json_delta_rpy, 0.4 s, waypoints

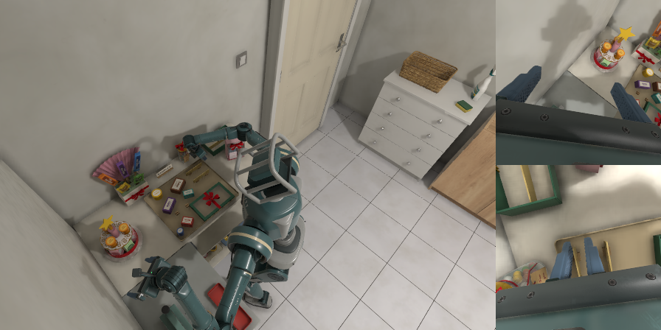R 523 -306 97, -15 -32 -93, -90 43 0, 20. L 354 481 435, 74 4 -67, 5 -100 0, 110. Base. Camera -77 654 1494, 19 -57 -80, -94 -34 2

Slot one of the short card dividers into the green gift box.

{"right": {"position": {"x": 53.4, "y": 76.0, "z": -12.9}, "rotation": {"roll": 4.4, "pitch": -2.3, "yaw": -0.2}, "grip": 0.17}, "left": {"position": {"x": 0.0, "y": 0.0, "z": -0.1}}, "base": {"forward": -0.1, "left": -0.2, "turn_left": 0.0}}
